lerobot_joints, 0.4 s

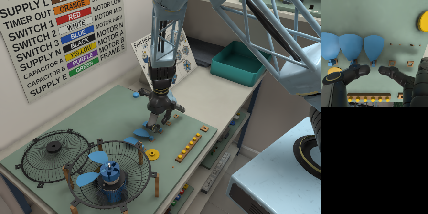R joints -38 44 -31 121 46 27 44, 595 104 51, 1 -3 -100, 29 -96 3, 20, tips 0 -23 158, 30 123 159, 0 20 160, -30 125 157. Torso joints 596. Base. Camera -1 584 763, 61 -49 -63, -61 -79 2
{"j1.pos": -37.5, "j2.pos": 43.9, "j3.pos": -31.0, "j4.pos": 121.2, "j5.pos": 46.4, "j6.pos": 27.1, "j7.pos": 44.3, "grip.pos": 13, "thumb_x.pos": 0.0, "thumb_y.pos": -22.9, "thumb_z.pos": 157.9, "index_x.pos": 30.3, "index_y.pos": 122.8, "index_z.pos": 158.8, "middle_x.pos": 0.0, "middle_y.pos": 20.4, "middle_z.pos": 160.1, "ring_x.pos": -30.3, "ring_y.pos": 124.6, "ring_z.pos": 157.0, "t1.pos": 596.4, "forward.pos": 0.0, "left.pos": 0.0, "turn_left.pos": 0.0}

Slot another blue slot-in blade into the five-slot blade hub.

{"j1.pos": -36.3, "j2.pos": 44.9, "j3.pos": -29.4, "j4.pos": 121.0, "j5.pos": 47.5, "j6.pos": 25.7, "j7.pos": 43.2, "grip.pos": 13, "thumb_x.pos": 0.0, "thumb_y.pos": -23.2, "thumb_z.pos": 157.9, "index_x.pos": 30.3, "index_y.pos": 125.0, "index_z.pos": 156.6, "middle_x.pos": 0.0, "middle_y.pos": 20.2, "middle_z.pos": 160.0, "ring_x.pos": -30.3, "ring_y.pos": 124.5, "ring_z.pos": 157.1, "t1.pos": 596.5, "forward.pos": 0.2, "left.pos": 0.1, "turn_left.pos": 0.0}
